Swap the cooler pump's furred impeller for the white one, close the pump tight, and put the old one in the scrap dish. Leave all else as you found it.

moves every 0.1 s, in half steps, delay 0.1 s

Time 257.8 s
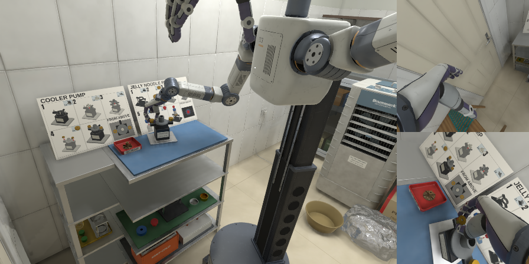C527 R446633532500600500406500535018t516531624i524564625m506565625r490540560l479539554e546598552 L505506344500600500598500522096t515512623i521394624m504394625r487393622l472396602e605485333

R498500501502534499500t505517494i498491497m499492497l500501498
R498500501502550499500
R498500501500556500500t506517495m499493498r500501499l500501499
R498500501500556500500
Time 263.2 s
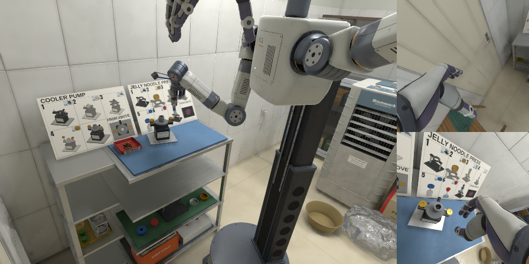C527 R475608529500600500493500600031t515524625i523570626m506569625r490541566l479539560e547604500 L505506344500600500598500522096t515512623i521394624m504394625r487393622l472396602e605485333

done
